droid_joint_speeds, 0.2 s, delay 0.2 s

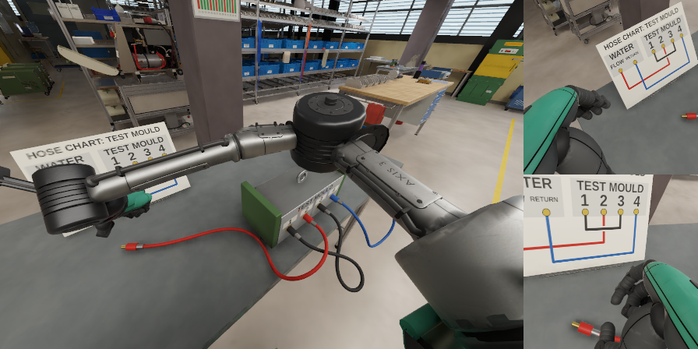R joints 105 3 -98 98 55 -80 127, 466 173 981, 10 38 -92, 95 -31 -3, 12, tips 17 27 106, 17 66 108, 7 43 74, -10 40 66, -22 40 59. L joints 100 116 -68 118 113 -71 18, 359 422 1128, 4 -39 -92, -100 -10 0, 96, tips 15 12 123, 21 -106 124, 4 -106 126, -13 -106 122, -28 -105 102. Torso joints 248. Base. Camera 138 -31 1312, 73 -29 -62, -34 -94 4

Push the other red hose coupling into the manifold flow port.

[-0.25, -0.07, -0.25, -0.14, -0.29, 0.16, 0.16, 0.87, 0.000, 0.000, 0.000, 0.000, 0.000, 0.000, 0.000, 0.000, 0.000, 0.000, 0.000, 0.000, 0.000, 0.000, 0.000, 0.00, 0.00, 0.00, 0.00, 0.00, 0.00, 0.00, 0.00, 0.000, 0.000, 0.000, 0.000, 0.000, 0.000, 0.000, 0.000, 0.000, 0.000, 0.000, 0.000, 0.000, 0.000, 0.000, 0.001, 0.000, 0.000, 0.00]
